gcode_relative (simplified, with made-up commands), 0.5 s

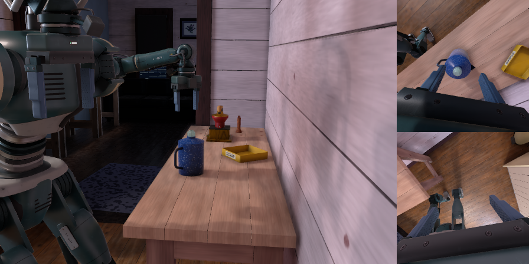R 331 -252 365, 0 0 -100, 0 -100 0, 110. L 207 554 249, 1 0 -100, 53 85 0, 72. Base. Camera 790 -777 460, -36 91 -21, 93 37 1

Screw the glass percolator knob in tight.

T2 G91 G1 X-11.0 Y10.9 Z15.3
